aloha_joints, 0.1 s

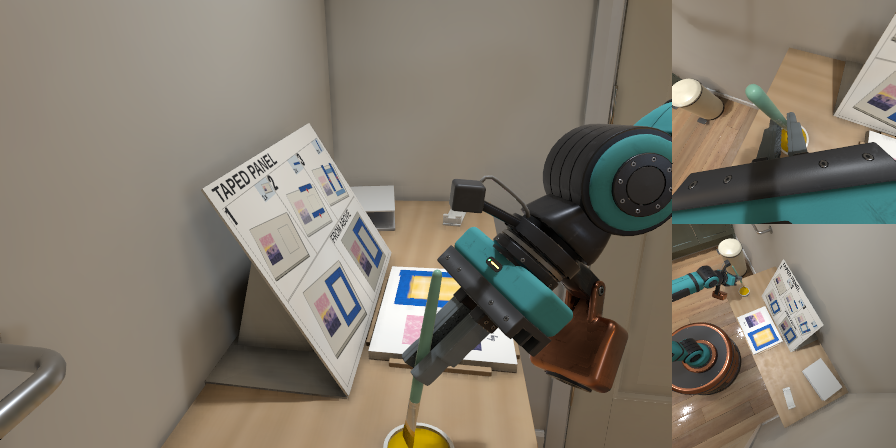R joints -56 -22 127 7 29 159, 342 442 134, 35 63 -70, 92 -36 14, 10. Camera 94 714 409, 75 -56 -36, -61 -79 -6
[-0.977, -0.380, 2.213, 0.130, 0.514, 2.772, 0.09]

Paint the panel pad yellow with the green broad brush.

[-0.976, -0.380, 2.216, 0.133, 0.512, 2.769, 0.00]
